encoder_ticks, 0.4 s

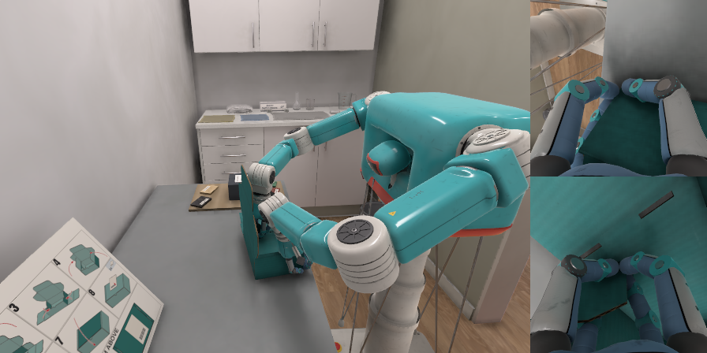R joints 65 19 -68 74 64 -84 -44, 485 -48 822, 6 1 -100, -33 94 -1, 1, tips 0 -9 120, 11 0 120, 0 5 122, -6 0 122. L joints 63 34 -75 91 -89 83 122, 362 109 817, -37 -8 -93, 50 82 -27, 10, tips 0 14 121, 9 0 120, 0 -10 120, -13 0 119. Torso joints 462. Base. Camera 477 745 1374, -2 -92 -40, -100 2 -1
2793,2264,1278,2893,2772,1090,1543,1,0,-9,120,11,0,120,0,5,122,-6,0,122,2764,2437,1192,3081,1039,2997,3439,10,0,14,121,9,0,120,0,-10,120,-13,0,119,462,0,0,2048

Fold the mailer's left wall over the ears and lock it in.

2789,2258,1274,2878,2775,1095,1532,0,0,-1,116,-5,0,111,0,-16,107,16,0,106,2752,2421,1186,3037,1048,2996,3414,8,0,13,121,8,0,120,0,-8,120,-11,0,119,461,0,0,2048
